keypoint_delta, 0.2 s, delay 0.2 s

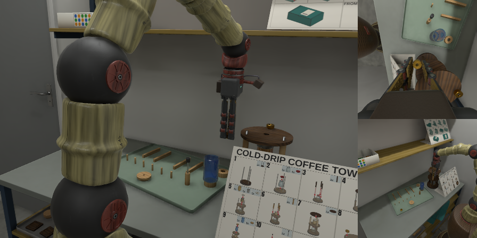R 171 296 878, 0 100 2, 40 -2 92, 26. Base. Camera 1397, 1 28 96, 100 -2 0

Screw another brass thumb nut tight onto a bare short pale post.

R585449477514499505486500492 B500500500
